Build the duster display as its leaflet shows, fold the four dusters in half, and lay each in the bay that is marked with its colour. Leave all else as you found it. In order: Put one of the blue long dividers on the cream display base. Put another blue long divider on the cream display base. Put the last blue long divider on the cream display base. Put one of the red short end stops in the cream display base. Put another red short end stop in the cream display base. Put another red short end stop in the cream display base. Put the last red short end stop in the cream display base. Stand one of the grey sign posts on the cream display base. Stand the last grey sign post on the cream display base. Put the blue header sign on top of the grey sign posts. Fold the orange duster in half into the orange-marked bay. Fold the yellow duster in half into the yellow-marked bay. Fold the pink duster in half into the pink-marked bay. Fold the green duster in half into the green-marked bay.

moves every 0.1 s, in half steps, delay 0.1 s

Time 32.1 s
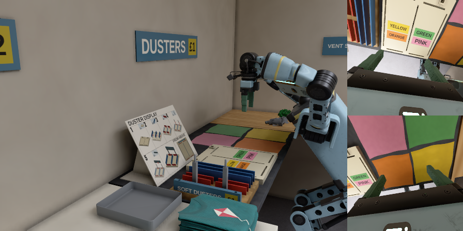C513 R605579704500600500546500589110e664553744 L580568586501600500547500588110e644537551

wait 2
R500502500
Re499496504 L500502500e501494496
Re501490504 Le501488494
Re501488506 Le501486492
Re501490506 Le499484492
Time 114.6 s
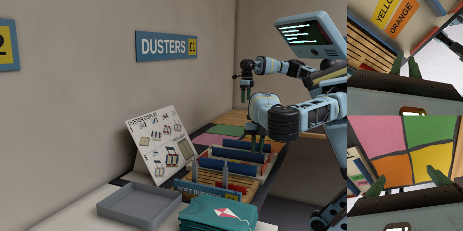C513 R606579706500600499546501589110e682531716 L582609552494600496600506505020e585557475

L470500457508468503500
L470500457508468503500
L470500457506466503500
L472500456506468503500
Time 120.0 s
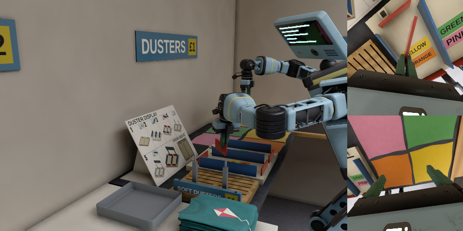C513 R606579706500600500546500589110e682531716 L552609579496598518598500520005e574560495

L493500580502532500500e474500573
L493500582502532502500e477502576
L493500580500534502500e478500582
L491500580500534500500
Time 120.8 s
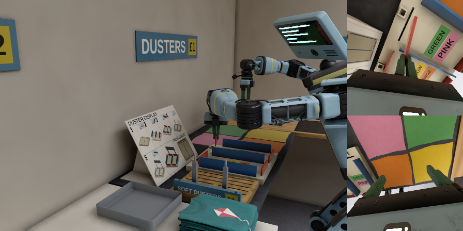C513 R606579706500600500546500589110e682531716 L549609614506598518595500469005e567561530

L494506574500532502500
L495526554500524502500
L496544532502512500500
L498550514502504500500
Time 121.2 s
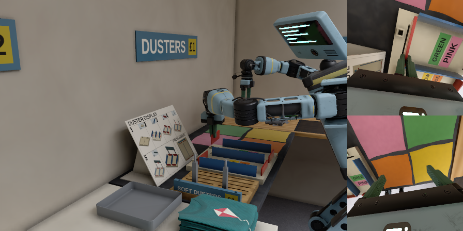C513 R607579706500600499546500589110e682531716 L548614627508598516588501453005e568563545

L499544504e503514505
L500532500
L500518498
L500508498
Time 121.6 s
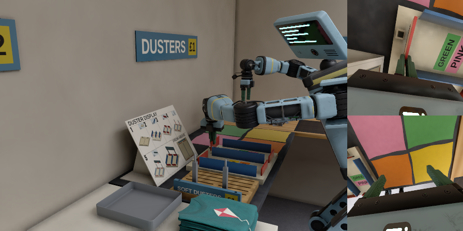C513 R606579706500600499546500589110e682531716 L548621627508598517588501452005e569566545

hold
L500500500
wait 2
L498502500
L498506498
L498510498498500500500
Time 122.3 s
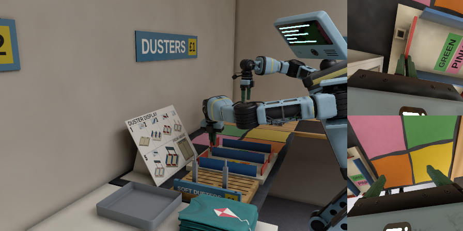C513 R606579706500600499546500589110e682531716 L547622627508598517588501452005e569566545

L498512498
L500512498
L500512498
L500514500
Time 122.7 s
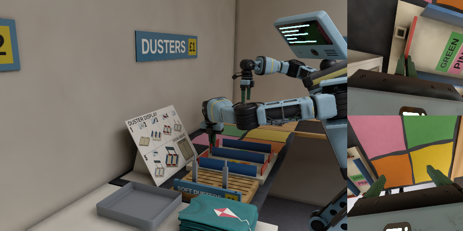C513 R606579706500600499546500589110e682531716 L547625627508598516588501452005e569567545

L500514500
L500514500
L500512500
L500510500
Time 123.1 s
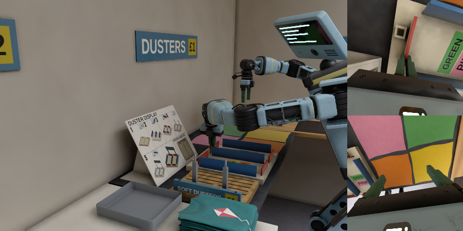C513 R606579706500600499546500589110e682531716 L547628627508598516588500453005e570569546

L500506500
hold
L500504500
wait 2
L502502500
L502500500500500500515
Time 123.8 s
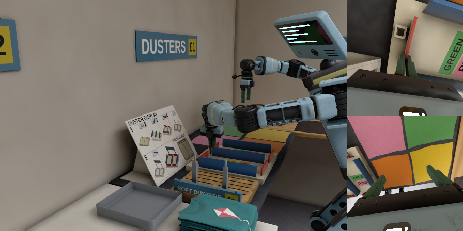C513 R607579706500600499546500589110e682531716 L547628627508598516588501453005e570569546

hold
L500498500
hold
hold
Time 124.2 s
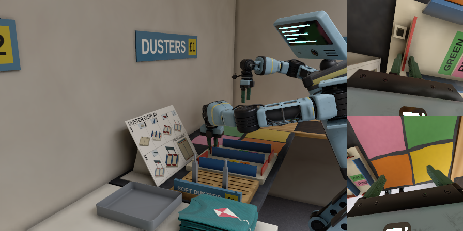C513 R606579706500600499546500589110e682531716 L547628627508598516588501453020e570569545

hold
hold
L500494500
L500484500
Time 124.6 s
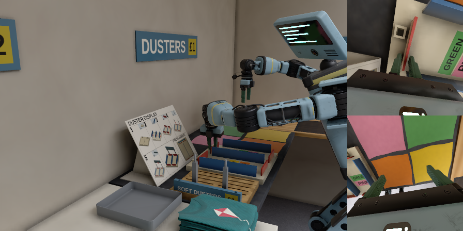C513 R606579706500600499546500589110e682531716 L547628627508598516588501453020e570569545

L500470500
L498458500500500500514
L497444492500498500500
L495440479498494498500
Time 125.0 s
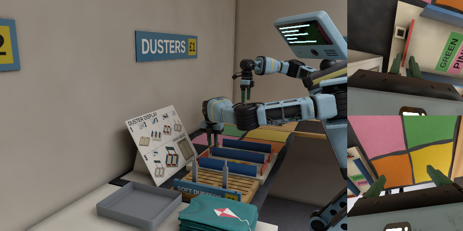C513 R606579706500600499546500589110e682531716 L547621627508598516588501453034e569565544

L491448464498484498500e491472466
L487466452496472499500e490478454
L484478441496466499500e491486446
L485484435496466497500e494492443
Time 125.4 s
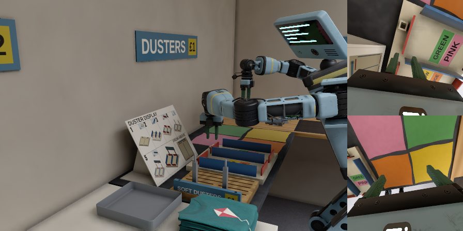C513 R606579706500600499546501589110e682531716 L545611618506599515594500467034e567561535

L483482433496466497500e496490445
L483486433494466497500e500490443
L483486433496468499500
L481484433496468499500
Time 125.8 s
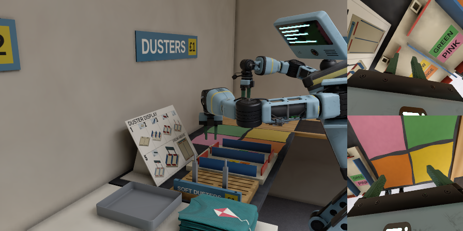C513 R606579706500600499546501589110e682531716 L541607603504599514600497492034e567559522

L481484433496466497500
L483486433496468497500
L483486433494468499500
L483486433494466499500
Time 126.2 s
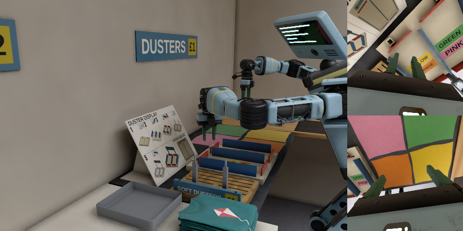C513 R606579706500600499546501589110e682531716 L537604588501599512598497517034e568557510

L483484433496466497500
L483484433496468497500e512486455
L483484431496466499500e515486454
L483486433496466499500e514488460
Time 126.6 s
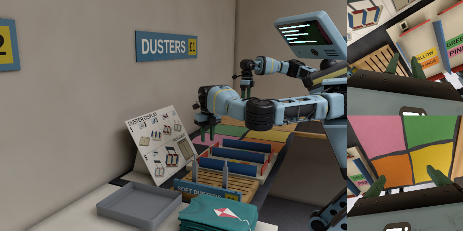C513 R606579706500600499546501589110e682531716 L533600573500600509591497542034e571555500

L483486433494468497500
L483484433494468497500
L483484431496466499500
L483484431496466499500
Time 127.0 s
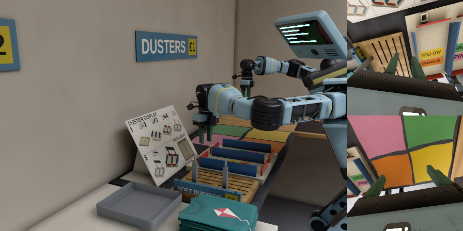C513 R606579706500600499546501589110e682531716 L529597558499600505577497564034e574553492

L483486433496468499500
L485488437496468499500
L484488441496466497500
L482488441496468497500
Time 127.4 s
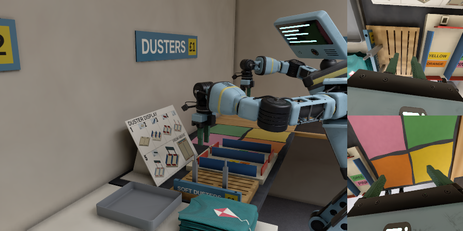C513 R606579706500600499546501589110e682531716 L526594544499600502558499581034e578552485

L473490430496482499500
L467496421498494500500
L465512420e513494480
L467532433
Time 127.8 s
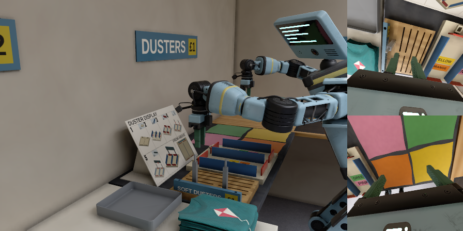C513 R606579706500600499546501589110e682531716 L520593528500600501547500588034e581551481

L480552459
L492568485
L498564498
L502552500
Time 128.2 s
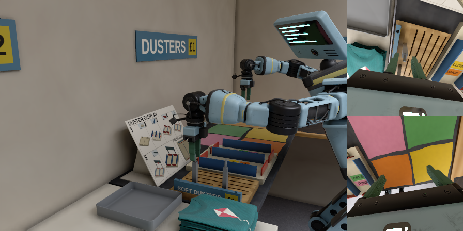C513 R606579706500600499546500589110e682531716 L516605521500600500548500588034e581555480

L502534500
L500520500
L500508502
hold
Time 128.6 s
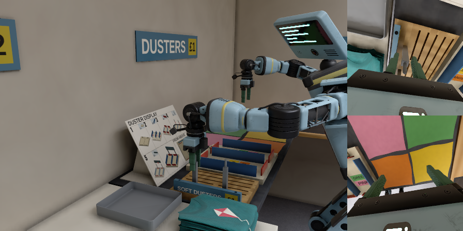C513 R606579706500600499546500589110e682531716 L516612521500600500548500588034e582556480

L500500500
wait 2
L500502498498500502500
L500502498498500502466
hold
